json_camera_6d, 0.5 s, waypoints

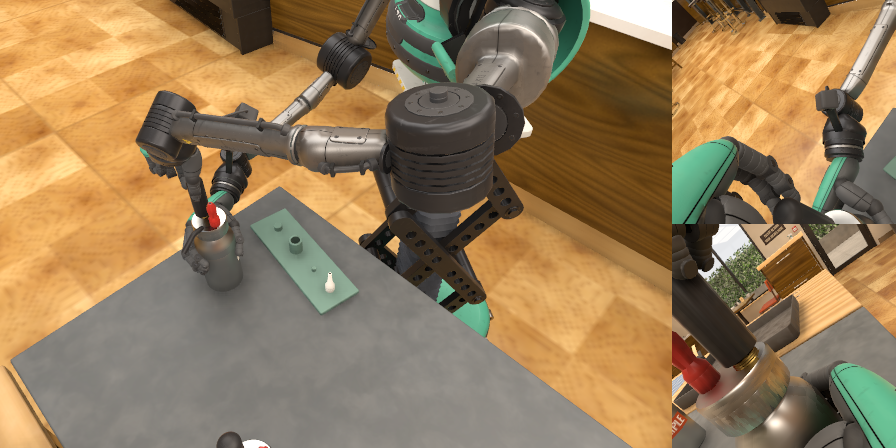R -209 60 890, 44 82 -37, -89 33 -32, 48, tips 16 13 123, 21 76 125, 5 78 125, -11 82 122, -27 87 108. L -233 -62 797, -1 67 74, 41 68 -61, 20, tips 16 -28 124, 24 -64 126, 6 -60 125, -10 -41 60, -22 -40 55. Base. Camera 794, 1 -67 -74
{"right": {"position": [-0.209, 0.060, 0.890], "rotation": [0.137, -0.474, -0.870, -0.887, 0.332, -0.320], "gripper": 0.048, "thumb": [0.016, 0.013, 0.123], "index": [0.021, 0.076, 0.125], "middle": [0.005, 0.078, 0.125], "ring": [-0.011, 0.082, 0.122], "little": [-0.027, 0.087, 0.108]}, "left": {"position": [-0.233, -0.062, 0.797], "rotation": [0.912, -0.296, 0.283, 0.409, 0.680, -0.608], "gripper": 0.020, "thumb": [0.016, -0.028, 0.124], "index": [0.024, -0.064, 0.126], "middle": [0.006, -0.060, 0.125], "ring": [-0.010, -0.041, 0.060], "little": [-0.022, -0.040, 0.055]}, "base": [0.000, 0.000, 0.000]}

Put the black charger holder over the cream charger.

{"right": {"position": [-0.209, 0.061, 0.891], "rotation": [0.128, -0.475, -0.870, -0.886, 0.339, -0.316], "gripper": 0.034, "thumb": [0.017, 0.054, 0.113], "index": [0.020, 0.054, 0.120], "middle": [0.005, 0.064, 0.120], "ring": [-0.011, 0.074, 0.121], "little": [-0.028, 0.081, 0.109]}, "left": {"position": [-0.229, -0.063, 0.801], "rotation": [0.806, 0.430, -0.406, -0.591, 0.597, -0.542], "gripper": 0.004, "thumb": [0.015, -0.037, 0.122], "index": [0.023, -0.056, 0.124], "middle": [0.006, -0.057, 0.124], "ring": [-0.010, -0.042, 0.058], "little": [-0.021, -0.041, 0.053]}, "base": [0.000, 0.000, -0.001]}
